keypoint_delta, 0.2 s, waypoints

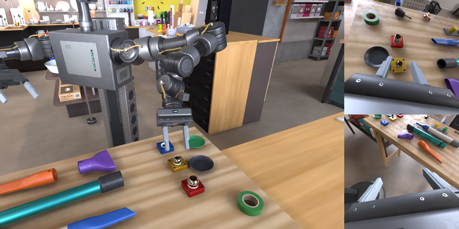R -565 301 705, 65 66 -38, -27 -26 -93, 110. L 14 388 515, 9 68 -73, -98 -7 -18, 51. Camera 458, 0 47 88, 100 0 0

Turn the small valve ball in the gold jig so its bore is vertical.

R500500500 L498453505488522520514517525
